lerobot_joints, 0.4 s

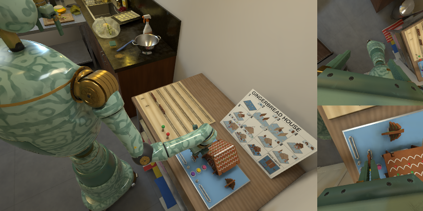R joints -17 28 57 85 71 -120 -56, 130 -645 101, 0 0 -100, 71 -70 0, 6. L joints 136 51 -110 117 158 -112 99, 347 223 520, 0 0 -100, 0 -100 0, 110. Torso joints 532. Base. Camera -287 -529 942, 62 16 -77, 29 -96 3
{"right_j1.pos": -16.5, "right_j2.pos": 27.7, "right_j3.pos": 56.7, "right_j4.pos": 85.2, "right_j5.pos": 71.0, "right_j6.pos": -120.5, "right_j7.pos": -55.8, "right_grip.pos": 5, "left_j1.pos": 136.4, "left_j2.pos": 50.5, "left_j3.pos": -110.3, "left_j4.pos": 117.0, "left_j5.pos": 158.4, "left_j6.pos": -112.3, "left_j7.pos": 98.7, "left_grip.pos": 100, "t1.pos": 532.5, "forward.pos": 0.0, "left.pos": 0.0, "turn_left.pos": 0.0}

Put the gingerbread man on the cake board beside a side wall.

{"right_j1.pos": -16.0, "right_j2.pos": 27.4, "right_j3.pos": 55.4, "right_j4.pos": 82.0, "right_j5.pos": 67.8, "right_j6.pos": -115.5, "right_j7.pos": -58.7, "right_grip.pos": 6, "left_j1.pos": 136.4, "left_j2.pos": 50.5, "left_j3.pos": -110.3, "left_j4.pos": 117.0, "left_j5.pos": 158.4, "left_j6.pos": -112.3, "left_j7.pos": 98.6, "left_grip.pos": 100, "t1.pos": 532.5, "forward.pos": 0.0, "left.pos": 0.0, "turn_left.pos": 0.0}
